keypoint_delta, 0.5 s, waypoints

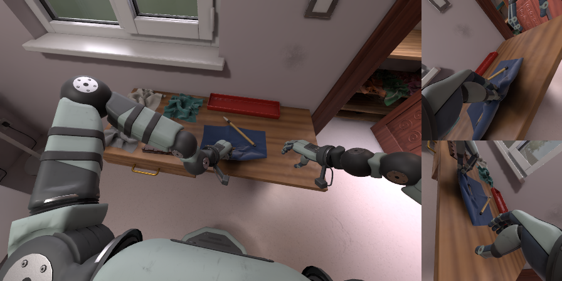R 287 515 280, -8 99 13, -52 -15 84, 48, tips 12 8 105, 17 69 106, 3 69 105, -10 69 102. L 64 542 301, 25 96 14, -52 25 -82, 0, tips 13 -36 105, 20 -45 106, 2 -38 106, -10 -38 102. Base. Head 10 55. Camera 1410, 0 82 57, 100 0 0

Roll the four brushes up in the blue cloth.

R464495542515497495491507465t500502500i500499500m500499500r500499500 L498506499491503480501503484t503467483i495522490m502509495r500500500 B500500500
